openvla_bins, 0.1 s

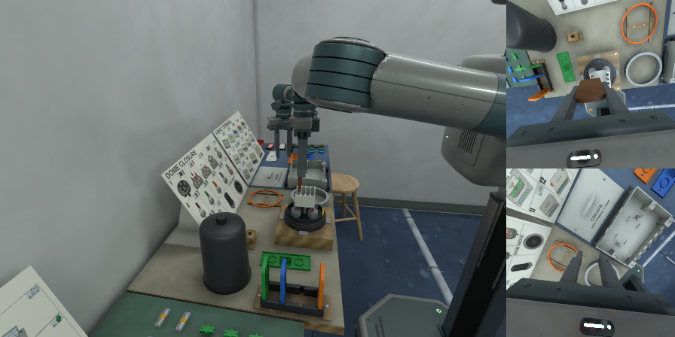R 131 -62 1168, 4 91 41, 98 -11 16, 39. L 151 3 829, 3 94 34, 23 -34 91, 57. Base. Camera 601, -4 -91 -41

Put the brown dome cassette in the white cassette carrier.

128 128 128 128 128 128 79 129 131 132 128 128 128 90 128 128 128
